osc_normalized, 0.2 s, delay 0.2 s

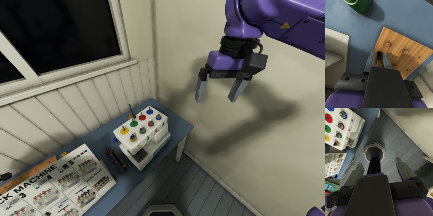R 389 -170 1267, 0 0 -100, 0 -100 0, 94. L 223 747 763, 0 0 -100, 58 82 0, 22. Base. Camera 133 -3 1465, 73 -2 -68, -3 -100 0

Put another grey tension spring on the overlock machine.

[0.000, 0.000, 0.000, 0.000, 0.000, 0.000, -1.00, -0.003, -0.001, -0.017, 0.000, 0.000, 0.000, 0.53, 0.000, 0.000, 0.000]
